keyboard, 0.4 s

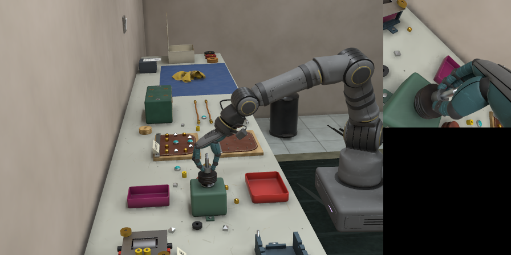R 22 556 1149, 0 100 0, -100 0 8, 16, tips 13 24 104, 20 52 105, 6 53 106. Base. Camera 691, -1 35 94, 100 4 0

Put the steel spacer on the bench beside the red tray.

> d8 r74 s1 x15
